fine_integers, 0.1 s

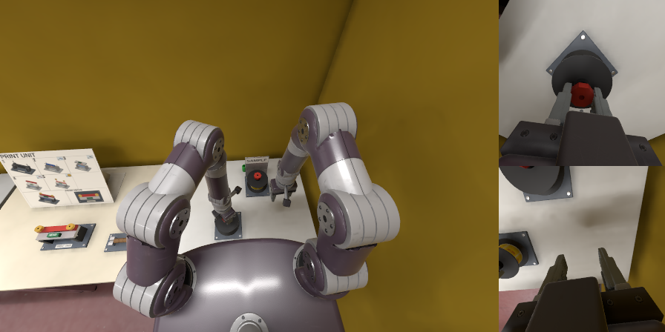R 359 -166 181, 0 0 -100, 8 -100 0, 54. L 310 72 114, 0 0 -100, 82 58 0, 34. Base. Camera 15 -6 911, 58 -5 -82, -8 -100 0
35861,-16619,18111,31372,1293,38,5368,30950,7230,11424,14407,27911,25,3427,0,0,0

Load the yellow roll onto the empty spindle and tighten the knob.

35862,-16602,18116,31364,1294,40,5368,30860,7304,11454,17250,26260,19,2622,-14,2,-1
